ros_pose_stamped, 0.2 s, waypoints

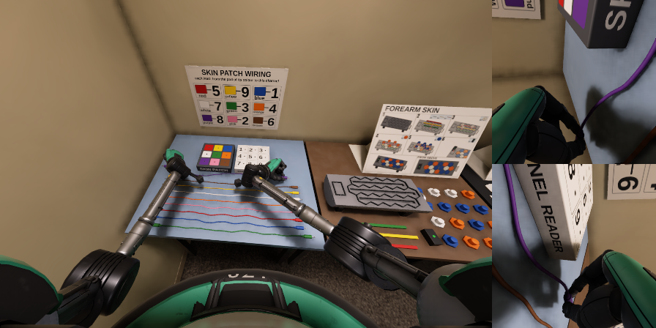R 509 -158 29, -6 -73 -68, 99 -13 6, 0, tips 14 37 124, 16 58 125, 7 44 65, -10 41 58, -21 40 52. L 569 356 30, 12 73 -67, -99 11 -6, 0, tips 14 -36 124, 16 -57 126, 6 -44 65, -10 -41 58, -21 -40 52. Base. Head 0 49. Camera 91 1 617, 64 0 -77, 0 -100 0
right_pose: {position: {x: 0.5088, y: -0.1585, z: 0.0289}, orientation: {x: 0.696, y: 0.595, z: -0.285, w: 0.284}}
right_gripper: {position: 0.0000}
right_thumb: {thumb_x: 0.0144, thumb_y: 0.0366, thumb_z: 0.1241}
right_index: {index_x: 0.0158, index_y: 0.0577, index_z: 0.1254}
right_middle: {middle_x: 0.0066, middle_y: 0.0444, middle_z: 0.0652}
right_ring: {ring_x: -0.0097, ring_y: 0.0405, ring_z: 0.0580}
right_little: {little_x: -0.0214, little_y: 0.0400, little_z: 0.0525}
left_pose: {position: {x: 0.5691, y: 0.3561, z: 0.0303}, orientation: {x: -0.620, y: 0.672, z: 0.250, w: 0.318}}
left_gripper: {position: 0.0000}
left_thumb: {thumb_x: 0.0140, thumb_y: -0.0355, thumb_z: 0.1241}
left_index: {index_x: 0.0159, index_y: -0.0566, index_z: 0.1256}
left_middle: {middle_x: 0.0064, middle_y: -0.0441, middle_z: 0.0653}
left_ring: {ring_x: -0.0096, ring_y: -0.0411, ring_z: 0.0578}
left_little: {little_x: -0.0213, little_y: -0.0400, little_z: 0.0524}
base: {forward: 0.0000, left: 0.0000, turn_left: 0.000}
head: {pan: 0.002, tilt: 0.849}

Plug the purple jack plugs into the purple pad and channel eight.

right_pose: {position: {x: 0.5240, y: -0.1337, z: 0.0852}, orientation: {x: 0.790, y: 0.575, z: -0.123, w: 0.172}}
right_gripper: {position: 0.0006}
right_thumb: {thumb_x: 0.0154, thumb_y: 0.0421, thumb_z: 0.1221}
right_index: {index_x: 0.0168, index_y: 0.0512, index_z: 0.1234}
right_middle: {middle_x: 0.0066, middle_y: 0.0444, middle_z: 0.0649}
right_ring: {ring_x: -0.0102, ring_y: 0.0428, ring_z: 0.0569}
right_little: {little_x: -0.0209, little_y: 0.0399, little_z: 0.0524}
left_pose: {position: {x: 0.5760, y: 0.3186, z: 0.0871}, orientation: {x: -0.724, y: 0.656, z: 0.099, w: 0.190}}
left_gripper: {position: 0.0005}
left_thumb: {thumb_x: 0.0152, thumb_y: -0.0433, thumb_z: 0.1217}
left_index: {index_x: 0.0172, index_y: -0.0492, index_z: 0.1232}
left_middle: {middle_x: 0.0064, middle_y: -0.0440, middle_z: 0.0640}
left_ring: {ring_x: -0.0097, ring_y: -0.0415, ring_z: 0.0569}
left_little: {little_x: -0.0213, little_y: -0.0409, little_z: 0.0520}
base: {forward: 0.0003, left: 0.0000, turn_left: 0.000}
head: {pan: -0.003, tilt: 0.836}
